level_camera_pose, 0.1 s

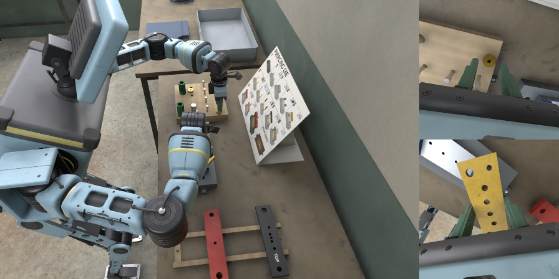R -55 827 617, 0 100 0, 80 0 -60, 52. L 32 858 967, 0 100 0, 11 0 -99, 39. Base. Camera 1757, -1 75 67, 100 1 0
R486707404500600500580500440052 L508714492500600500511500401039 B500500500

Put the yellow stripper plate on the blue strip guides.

R487704414500600500595500470042
